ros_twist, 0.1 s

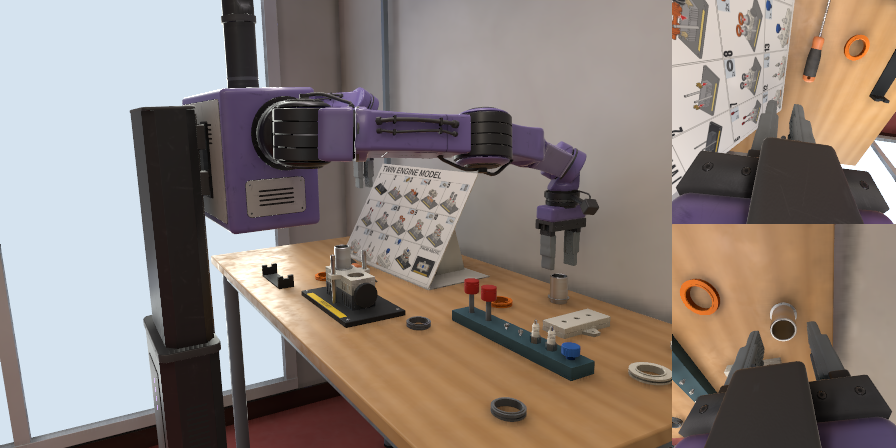R 649 -240 90, 0 0 -100, 100 -2 0, 54. L 452 260 230, 0 0 -100, -100 4 0, 18. Base. Camera -275 -1070 416, 42 89 -19, 90 -44 -4

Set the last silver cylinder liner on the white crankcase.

right_twist: {linear: {x: 0.004, y: -0.001, z: -0.100}, angular: {x: 0.00, y: 0.00, z: 0.00}}
right_gripper: {position: 0.054}
left_twist: {linear: {x: 0.000, y: 0.000, z: 0.000}, angular: {x: 0.00, y: 0.00, z: 0.00}}
left_gripper: {position: 0.018}
cmd_vel: {linear: {x: 0.000, y: 0.000}, angular: {z: 0.00}}
